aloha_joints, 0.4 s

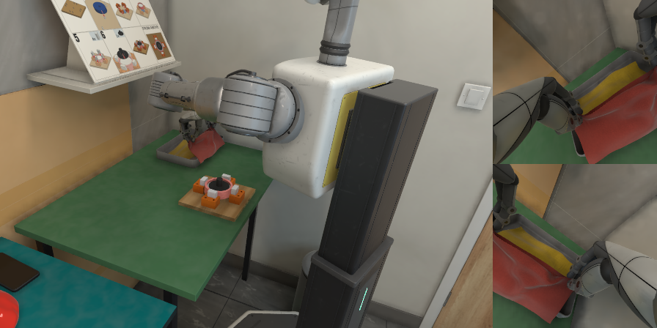R joints 39 42 -30 84 49 -63 9, 759 -316 105, 0 0 -100, 93 37 0, 0, tips 17 44 134, 26 60 136, 7 60 135, -11 47 60. L joints 82 6 -95 72 50 -81 115, 689 -134 104, -1 0 -100, -93 -37 0, 0, tips 18 -44 133, 26 -59 135, 8 -58 134, -11 -47 61. Torso joints 758. Base. Camera -330 735 696, 56 -69 -46, -74 -67 10
[1.437, 0.108, -1.650, 1.261, 0.867, -1.412, 2.014, 0.00, 0.018, -0.044, 0.133, 0.026, -0.059, 0.135, 0.008, -0.058, 0.134, -0.011, -0.047, 0.061, 0.688, 0.727, -0.529, 1.465, 0.854, -1.108, 0.152, 0.00, 0.017, 0.044, 0.134, 0.026, 0.060, 0.136, 0.007, 0.060, 0.135, -0.011, 0.047, 0.060, 0.758, 0.000, 0.000, 0.000]

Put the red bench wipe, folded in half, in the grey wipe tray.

[1.423, 0.099, -1.657, 1.190, 0.859, -1.365, 1.973, 0.00, 0.019, -0.060, 0.126, 0.023, -0.051, 0.132, 0.006, -0.051, 0.131, -0.011, -0.047, 0.061, 0.729, 0.685, -0.549, 1.371, 0.849, -1.072, 0.124, 0.00, 0.020, 0.061, 0.127, 0.024, 0.050, 0.131, 0.007, 0.052, 0.130, -0.011, 0.047, 0.060, 0.758, 0.000, 0.000, 0.000]
